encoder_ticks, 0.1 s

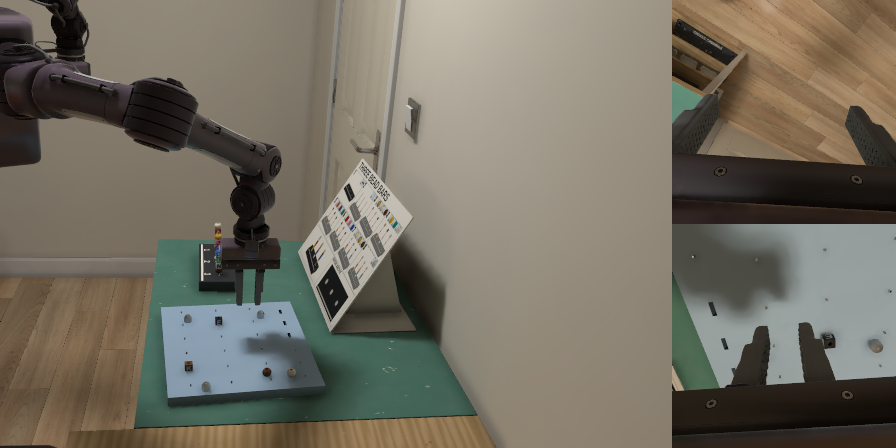R joints 97 72 -122 100 -64 -2 53, 420 -397 103, 0 0 -100, -90 44 0, 24. L joints 3 121 0 127 -72 26 131, 350 373 320, 0 0 -100, 0 100 0, 110. Torso joints 809. Base. Camera -267 -1477 764, 59 72 -36, 79 -61 8
3147,2862,662,3185,1318,2022,2655,24,2082,3429,2046,3495,1228,2349,3533,110,809,0,0,2048

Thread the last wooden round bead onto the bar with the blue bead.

3128,2933,664,3137,1332,2029,2542,24,2081,3429,2047,3494,1228,2349,3533,110,809,0,0,2048
